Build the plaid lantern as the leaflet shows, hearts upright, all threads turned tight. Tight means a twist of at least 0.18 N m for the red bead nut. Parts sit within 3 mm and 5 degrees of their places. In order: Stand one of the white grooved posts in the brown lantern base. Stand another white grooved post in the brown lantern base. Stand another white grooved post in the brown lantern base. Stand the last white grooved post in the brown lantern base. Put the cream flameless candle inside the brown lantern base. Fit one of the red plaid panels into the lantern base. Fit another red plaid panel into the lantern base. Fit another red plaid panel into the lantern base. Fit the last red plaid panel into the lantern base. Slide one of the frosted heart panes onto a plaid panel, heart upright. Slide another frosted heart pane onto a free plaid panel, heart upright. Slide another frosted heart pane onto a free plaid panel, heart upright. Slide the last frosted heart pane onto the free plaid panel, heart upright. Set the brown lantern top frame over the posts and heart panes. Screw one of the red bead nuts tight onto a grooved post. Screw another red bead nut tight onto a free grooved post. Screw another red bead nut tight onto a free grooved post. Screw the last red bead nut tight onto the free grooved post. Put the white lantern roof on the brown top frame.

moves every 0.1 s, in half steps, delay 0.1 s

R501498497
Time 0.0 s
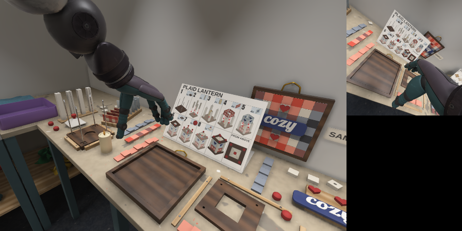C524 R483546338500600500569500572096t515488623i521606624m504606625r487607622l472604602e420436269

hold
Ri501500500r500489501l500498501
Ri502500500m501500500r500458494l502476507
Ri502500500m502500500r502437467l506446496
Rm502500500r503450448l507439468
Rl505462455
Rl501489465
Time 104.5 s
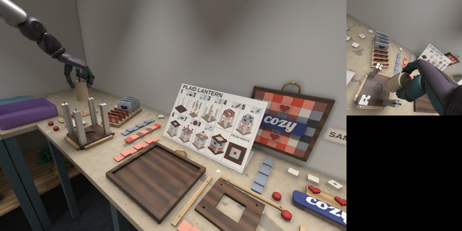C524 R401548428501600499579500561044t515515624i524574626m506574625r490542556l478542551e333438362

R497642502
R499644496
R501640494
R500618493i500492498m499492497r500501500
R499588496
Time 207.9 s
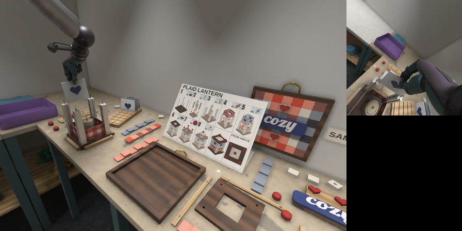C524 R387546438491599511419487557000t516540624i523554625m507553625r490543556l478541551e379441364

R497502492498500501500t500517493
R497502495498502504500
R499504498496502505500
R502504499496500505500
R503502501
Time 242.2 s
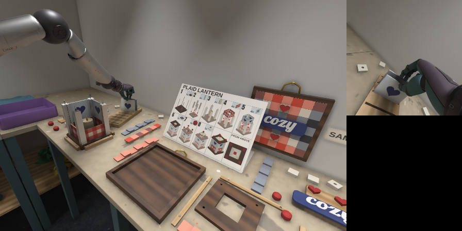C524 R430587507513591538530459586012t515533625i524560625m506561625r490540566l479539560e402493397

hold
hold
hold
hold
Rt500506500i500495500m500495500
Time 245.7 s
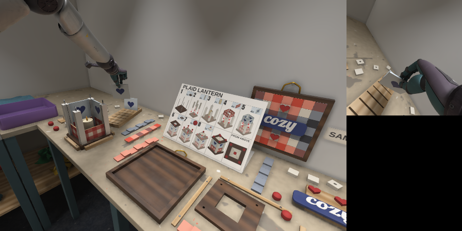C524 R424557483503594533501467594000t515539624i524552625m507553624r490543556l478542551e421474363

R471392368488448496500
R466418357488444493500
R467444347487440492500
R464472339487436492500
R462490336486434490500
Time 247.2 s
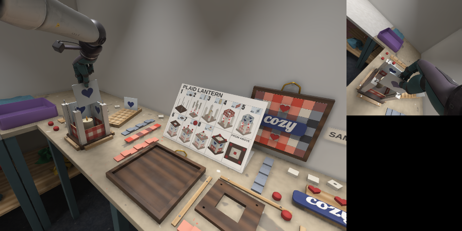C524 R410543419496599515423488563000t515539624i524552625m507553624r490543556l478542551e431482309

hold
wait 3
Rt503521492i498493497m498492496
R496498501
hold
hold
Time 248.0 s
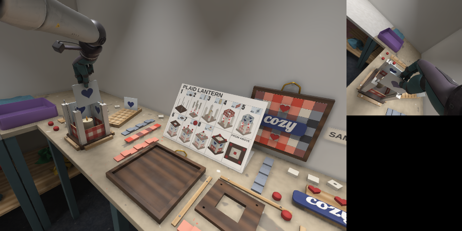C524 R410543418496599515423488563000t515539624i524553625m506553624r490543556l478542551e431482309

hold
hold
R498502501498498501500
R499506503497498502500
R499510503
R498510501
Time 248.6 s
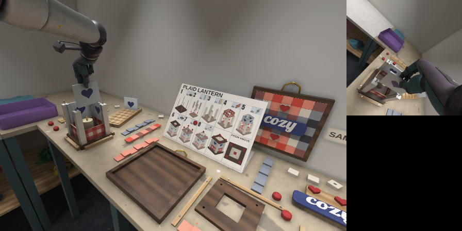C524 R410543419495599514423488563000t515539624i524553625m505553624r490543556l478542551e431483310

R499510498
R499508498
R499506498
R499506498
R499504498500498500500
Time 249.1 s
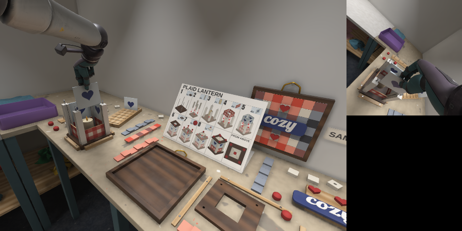C524 R410545419495599513423488563000t515539624i524553625m505553624r490543556l478542551e431484311

hold
R498500501500500500500t502520492i498492497m500493497
R496498501500504500500
R494500499500502500500
R496502493498498501500
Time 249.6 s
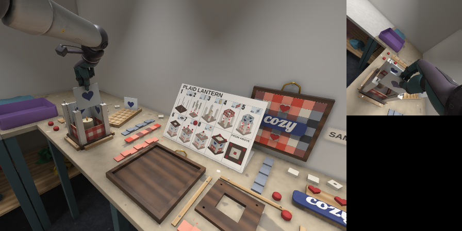C524 R410546419495599513423488563000t515539624i524553625m506553625r490543556l478542551e432484311

R497504495497498502500
R499504498495500503500
R501502502495500503500
R501500502495500503500
R502500499497504502500
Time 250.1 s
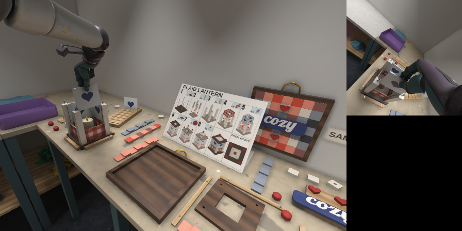C524 R410547419493599511423488563000t515539624i524553625m506553625r490543556l478542551e432484312

hold
R497500499498500501500
R496500501498492501500
R497500502498494501500
R501502502498500501500
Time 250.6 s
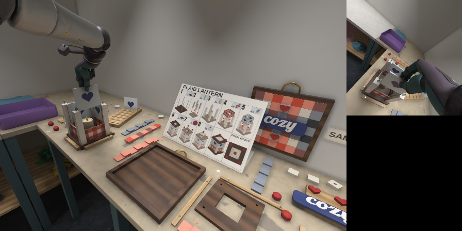C524 R410547419492599509423488562000t515539624i524553625m506553625r490543556l478542551e432484313

R504502502497504502500
R505502504495504503500
R504502507495500503500
R503502505495500503500
hold
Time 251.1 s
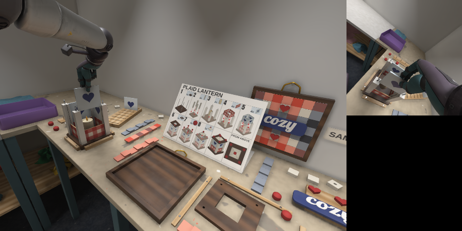C524 R411548420490599506423488563000t515539624i524553625m506553625r490543556l478542551e433485315

hold
hold
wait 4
R498508497502500499500t501518493i498493497m500493497
R497520495503500498500t501516494m500494497
R496540493505500497500t501515495i499494498
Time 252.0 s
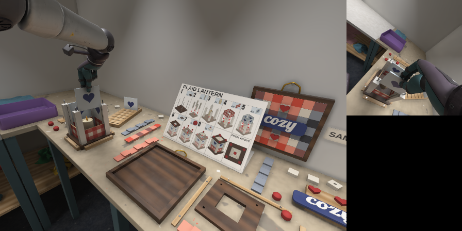C524 R411548420490599505424489564000t515539624i524553625m506553625r490543556l478542551e433485316

R496556493t501514495i499495498m499495498
R497574495
R498586497t501513495
R497586499e517550508
R497578499i499495498m500496498
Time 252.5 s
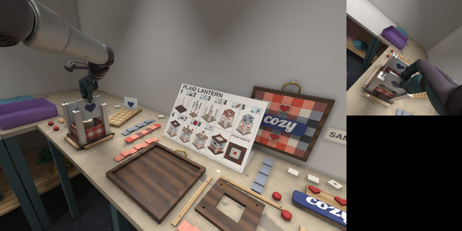C524 R411562419491599507423488563000t515539625i524553625m506553625r490543556l478542551e435490316

R496556498
R499536498t500512496
R499518498i499496499
hold
hold
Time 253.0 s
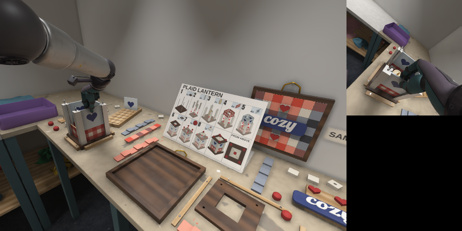C524 R411571419491599507424488563000t515539624i524553625m506553625r490543556l478542551e437497317

hold
Rt500506498i499498499m500498499
Rt501500500i500500499m500499500
Rt500498500i500502500m500502500
Rt500496500i500504500m500504500
Rt500495500i500507500m500506500r500499502l500499501
Rt500496500m500505500r500499504l501498505
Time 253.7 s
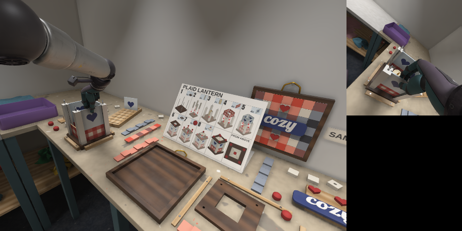C524 R411572420491599507423488563008t515535625i524557625m506557625r490542557l478542551e437497317

Rt500498500i500503500l500499503
Rr500499506l501498504
Ri499500500r500499505l501498503
Rr500499505l501499504
R499486498r500500502l500500502
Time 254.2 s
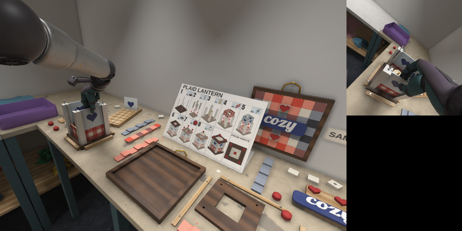C524 R411572420491599507424488563013t515533625i524560625m506560625r490541564l479539557e437497317

R499466498r500500501l500500502
R497448499t500501500r500500501
R496436498
R496444498
R499464498
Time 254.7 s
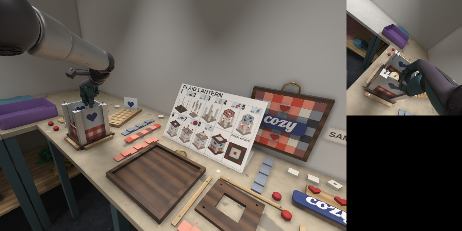C524 R411564420491599508423488563012t515533625i523560625m506560625r490540566l479539560e436493316

R499484498
hold
hold
hold
R499474498
R499446498
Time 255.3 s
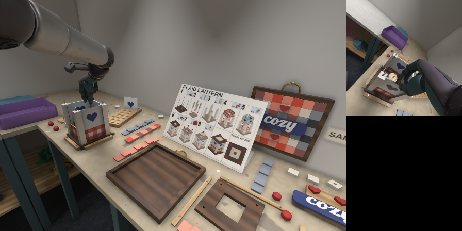C524 R411561419491599507423488563012t515534625i523560625m506560625r490540566l479539560e435491316

R499416498
R497402499
R497394499e481456493
R497392499e481458493
R496390498e480460494
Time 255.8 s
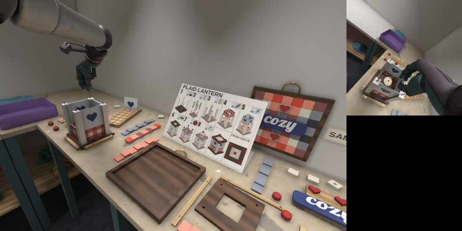C524 R411544420491599508423488563012t515534625i523560625m506560625r490540566l479539560e432483314

R497392499e479460497
R497408499
R497428499
R499456498
R499476498
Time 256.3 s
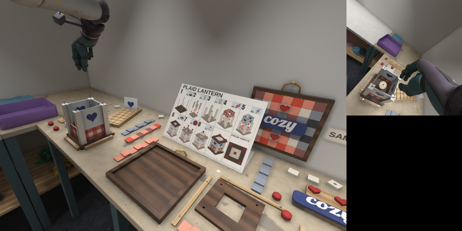C524 R411525419491599507423488563012t515534625i523560625m506560625r490540566l479539560e428476313

hold
hold
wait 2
R498502501500502500500
R499508510499504503500
R501516523495508508500
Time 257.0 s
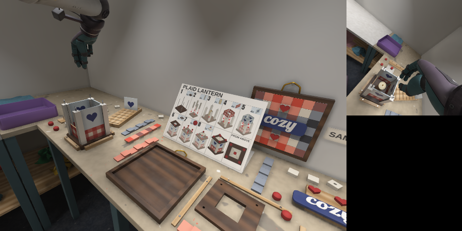C524 R411523420491599507424488563012t515534625i523560625m506560625r490540566l479539560e428475314

R505526540494514513500e511506538
R508538557490522518500e512506554
R511552572489528519500e512506566
R511568583485534521500e513510582
R515582596481540522500e509512594
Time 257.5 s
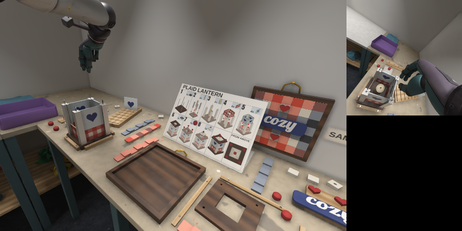C524 R412529428482598504432485572012t515534625i523560625m506560625r490540566l479539560e430476322

R517596603478544521500e505516607
R522610610476550518500e498516618
R526620612475554514500e491518625
R531628613475556509500e480518635
R538630614477558501500e469520640
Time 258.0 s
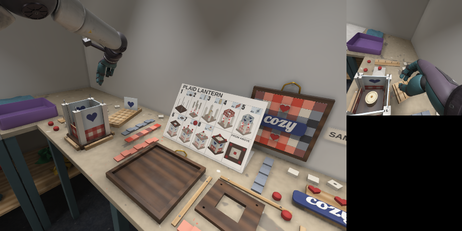C524 R415548449468595496459490591012t515534625i523560625m506560625r490540566l479539560e430479343

R542626611480558494500e456518641
R548616610484556487500e445518639
R548602607487554480500e434518634
R551580608492550474500e427520629
R548558607499546469500e418518620
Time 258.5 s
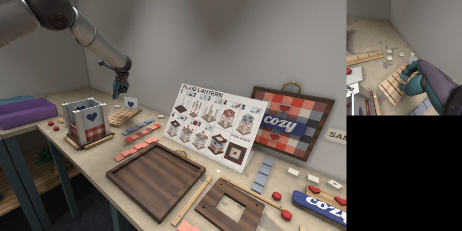C524 R424574471468595495497505600012t515534625i523560625m506560625r490540566l479539560e422483371

R544532607507540467500e412516610
R535508608513534465500e410516600
R524488606517528467500e411516587
R512472602520522468500e415516575
R502462594522518471500e422514563
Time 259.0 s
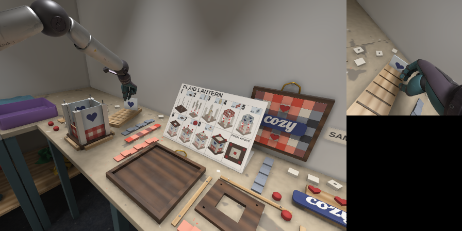C524 R433581494488599504525499597012t515534625i523560625m506560625r490540566l479539560e405487393

R494456583520512475500e430512550
R490456569518508481500e442510540
R489462553515504486500
R490474535511504491500
hold
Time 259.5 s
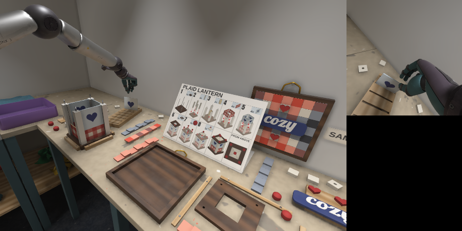C524 R432574511504598517532483593012t515534625i523560625m506560625r490540566l479539560e392489402

hold
R500496500502500499500
R499496498
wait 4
R501496494
hold
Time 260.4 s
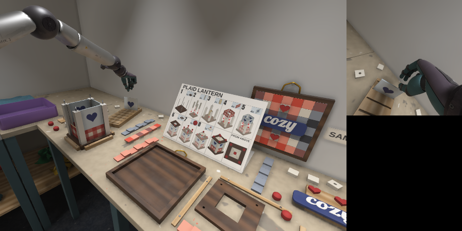C524 R432572514507598519532480593012t515534625i523560625m506560625r490540566l479539560e390489404

hold
hold
R499522496502500499500
R501544494
R501556494
R502546496
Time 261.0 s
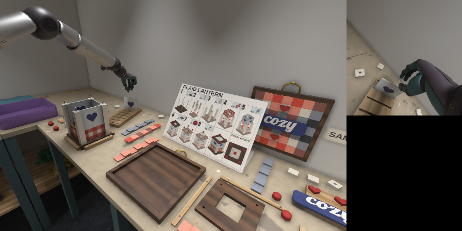C524 R432575513507598520532479593012t515534625i523560625m506560625r490540566l479539560e391490404

R501530497
R501518497
hold
hold
hold
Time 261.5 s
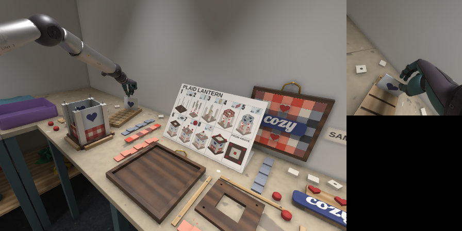C524 R432582513507598520532479592012t515534625i523560625m506560625r490540566l479539560e392495405

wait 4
R501510502
R503522508
R503534508500498500500
R502536506
R501532502
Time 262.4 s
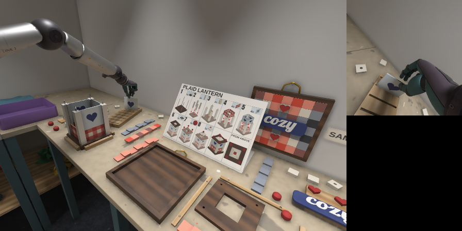C524 R432585514507598520532479593012t515534625i523560625m506560625r490540566l479539560e392499406

R500526500
R502514499
hold
R501500497
hold
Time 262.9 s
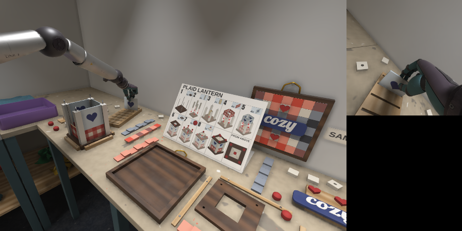C524 R433590515507598520531479593012t515534625i523560625m506560625r490540566l479539560e393503406

hold
Rt500506500i500496500m500496500
hold
Rt500506500i500495500m500495500
Rt500506500i500495500m500495500
Rt500501500i500495500m500495500
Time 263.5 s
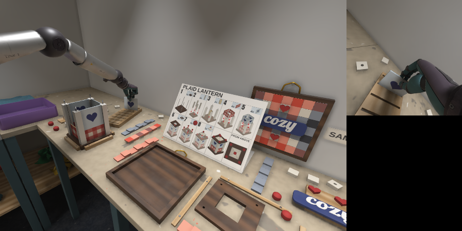C524 R433590515507598520531479593002t515539625i524556626m506556625r490540566l479539560e393504406

Rt501506498i500498499m500498499
Rt502514495i499496498m499496497r500500498l500501498
Rt502522491i498493496m499493495r500500497l501500497
R499494496t502522491i498491496m499491495r500500497l501501497
R499488496i498490496r500500497l501501497
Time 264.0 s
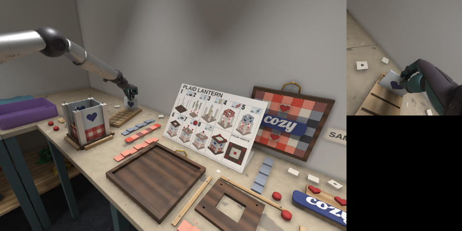C524 R433591515507598520531479593000t515542624i524555625m506555625r490540564l479539557e393504406

R501476497m499490495r500500497
R501466497r500500497l500500498
R499462498r500500497l500500498
R498466497
R498472497r500501497l500501498
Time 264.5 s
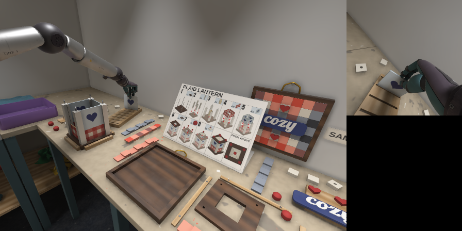C524 R433586515507598520531479593000t515541624i524555625m506555625r490540560l479540554e392500406

R499482496
hold
R501494497r500501498l500501499
R501494497
hold
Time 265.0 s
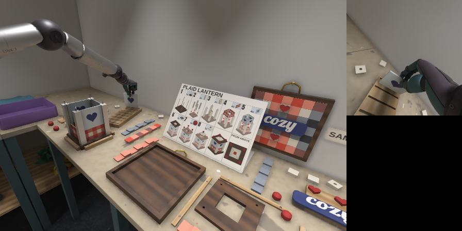C524 R433583515507598520531479593000t515541624i524555625m506555625r490542557l478541552e392498405

hold
hold
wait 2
R495462484500490500500
R488428467500478500500
R478396438498454501500
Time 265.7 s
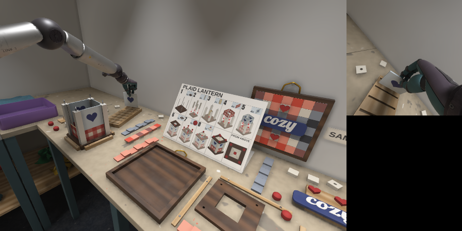C524 R432581514506598520529479593000t515541624i524555625m506555625r490542556l478542551e392497405

R466388412497434499500
R458386396499416498500
R452384390499408498500
R450386387499404498500
R451390384499404498500
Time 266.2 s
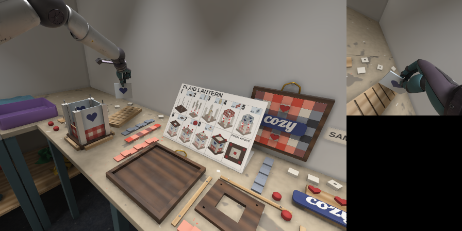C524 R425559497499598519482481597000t515541624i524555625m506555625r490542556l478542551e411480384

R452394383500404500500
R452398383500406500500e520478446
R452406383500406500500
R451418384499406498500
R452440383499404498500
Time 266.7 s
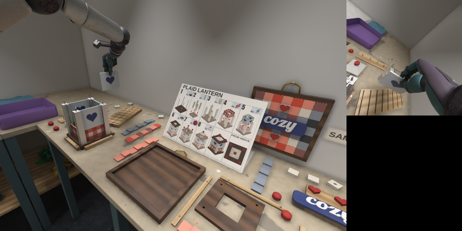C524 R415539474490598515427482566000t515541624i524555625m506555625r490542556l478542551e418474369

R452462383499404498500
R453484385499404498500
R451498384499406498500
R451508384499406498500
R451512384500406500500i497490496m500491496r499501500
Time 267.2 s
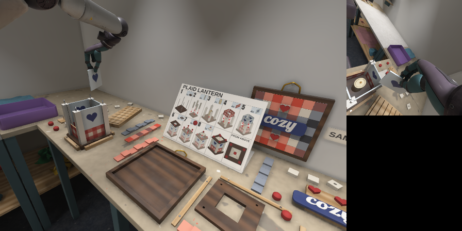C524 R405533451485599507401484507000t515541624i524554625m506555625r490542556l478542551e419472365

R451514384500406500500
R451514384500406500500
R449516385500406500500
R451518389500408500500
R462526413500428500500
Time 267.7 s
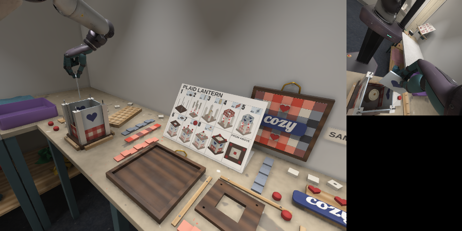C524 R395537428484599498417486446000t515541624i523555625m506555625r490543556l478542551e418468362

R474532438500450500500
R486532464500472500500
R491524479498484501500
hold
hold
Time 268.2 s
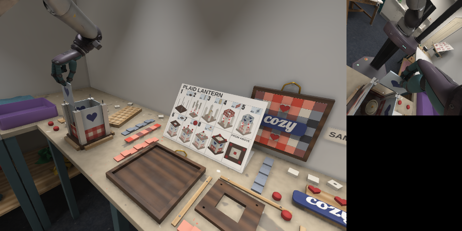C524 R391542418485599494437486424000t515541624i523555625m506555625r490543556l478542551e417467361

hold
R499500496
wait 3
R501504497502500499500
R501508497
R501512497
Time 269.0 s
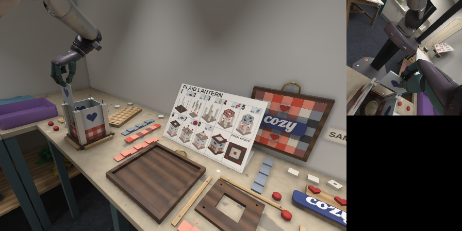C524 R391543418485599494437486423000t515541624i523555625m506555625r490543556l478542551e417467361

R501512497502500499500
R501510497
R499508496
R499506496
R499504498
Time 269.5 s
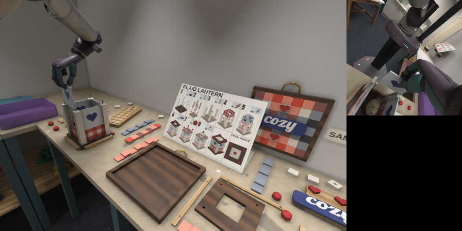C524 R391545418486599495437487423000t515541624i523555625m506555625r490543556l478542551e418468362

R500502500
R500502500500498500500
R501500497500500500500
R498500494500504500500
R500500493500502500500
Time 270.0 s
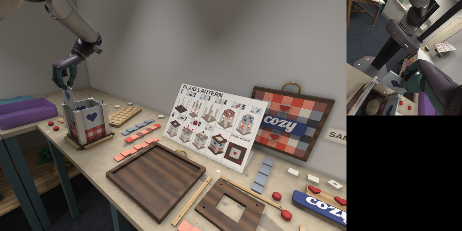C524 R391546418486599494438487423000t515541624i523555625m506555625r490543556l478542551e418469362

R505502492
R502502496498498497500
R500504500497500495500
R496502501497500495500
R497502499497500495500
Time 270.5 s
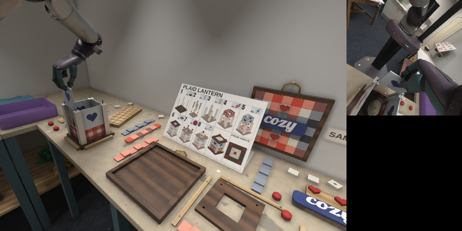C524 R391547417487599493437487424000t515541624i523555625m506555625r490543556l478542551e418469362

R499500498498502497500
R500500500499504498500
R499500498499500498500
R498500497499494498500
R498500497499494498500
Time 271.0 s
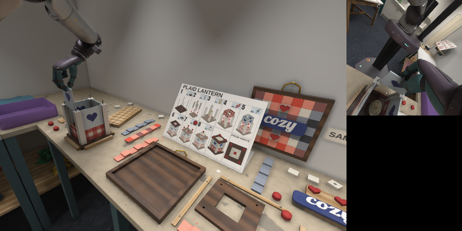C524 R391547418489599492436487425000t515541624i523555625m506555625r490543556l478542551e417469363

R497500499498500497500
R496502501497504495500
R492502503497504495500
R492502503497500495500
R492502503
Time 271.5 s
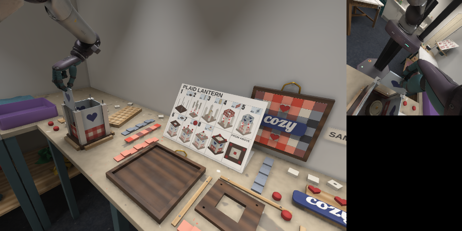C524 R391548418492599490436487424000t515541624i523555625m506555625r490543556l478542551e416469365

R496500501
R497500499499500498500
hold
hold
hold
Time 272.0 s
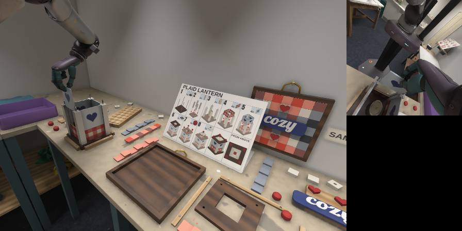C524 R390548418493599489436487424000t515541624i523554625m506555625r490543556l478542551e416469366

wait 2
R501508497501500502500t501518493i499491497m499492496
R501520494502500503500t501516494i499492497m500493497
R503540493505500504500t501515494i499493497
R503556493t501514495m500494497
R502574496i498494498
